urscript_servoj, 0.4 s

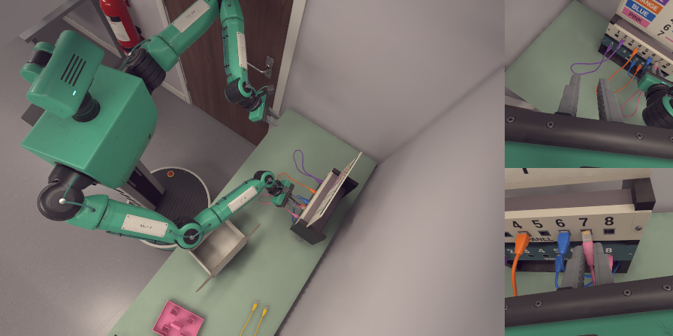R joints 53 -6 -77 56 -8 -68 -97, 759 105 173, 84 -11 -53, -11 -99 2, 12. L joints 119 67 -123 135 47 -71 -91, 551 323 425, 69 13 -71, 19 -98 0, 23. Torso joints 838. Base. Camera 628 -257 1396, -9 35 -93, 94 35 4
servoj([0.9286, -0.1089, -1.3419, 0.9852, -0.1403, -1.1798, -1.6916]) # right
rq_move(226) # right
servoj([2.0758, 1.1655, -2.1530, 2.3521, 0.8179, -1.2364, -1.5961]) # left
rq_move(203) # left
set_torso([0.838])
set_base([0.000, 0.000, 0.0000])

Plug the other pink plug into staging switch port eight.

servoj([0.9370, -0.1262, -1.3172, 0.9568, -0.1037, -1.1943, -1.7077]) # right
rq_move(255) # right
servoj([2.0755, 1.1643, -2.1528, 2.3513, 0.8183, -1.2365, -1.5957]) # left
set_base([0.000, 0.000, -0.0001])
